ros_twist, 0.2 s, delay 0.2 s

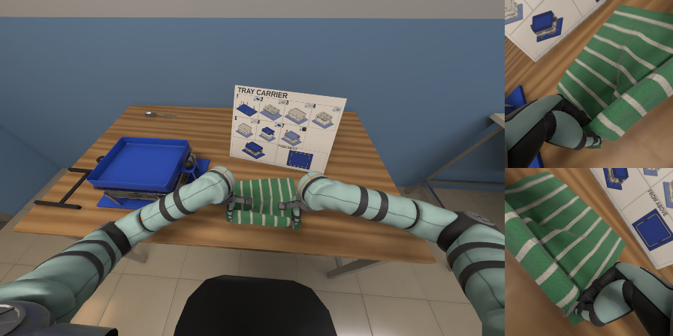R 363 -116 38, -45 0 -89, 89 -1 -45, 0, tips 13 28 104, 17 38 104, 3 36 104. L 366 98 39, -44 -3 -90, -89 -7 44, 0, tips 10 -33 105, 19 -40 105, 5 -43 105. Base. Head 4 44. Camera 140 6 582, 62 5 -78, 7 -100 -1

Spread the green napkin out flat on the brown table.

right_twist: {linear: {x: -0.018, y: -0.002, z: -0.023}, angular: {x: -0.02, y: -0.31, z: 0.04}}
right_gripper: {position: 0.000}
right_thumb: {thumb_x: 0.000, thumb_y: 0.000, thumb_z: 0.000}
right_index: {index_x: 0.000, index_y: 0.000, index_z: 0.000}
right_middle: {middle_x: 0.000, middle_y: 0.000, middle_z: 0.000}
left_twist: {linear: {x: -0.025, y: 0.002, z: -0.027}, angular: {x: -0.02, y: -0.31, z: -0.12}}
left_gripper: {position: 0.000}
left_thumb: {thumb_x: 0.000, thumb_y: 0.000, thumb_z: 0.000}
left_index: {index_x: 0.000, index_y: 0.000, index_z: 0.000}
left_middle: {middle_x: 0.000, middle_y: 0.000, middle_z: 0.000}
cmd_vel: {linear: {x: 0.000, y: 0.000}, angular: {z: 0.00}}
head: {pan: 0.00, tilt: 0.00}
